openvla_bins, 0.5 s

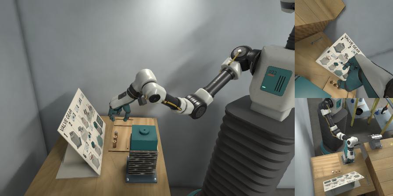R -125 93 803, -9 80 60, -99 -3 -12, 21, tips 15 21 125, 15 72 126, 6 43 74, -9 40 65, -21 39 60. Base. Camera 698, 8 -90 -43

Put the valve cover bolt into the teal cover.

109 151 212 112 131 128 6 129 138 126 129 118 126 128 128 127 128 128 128 128 128 127 128 128 128
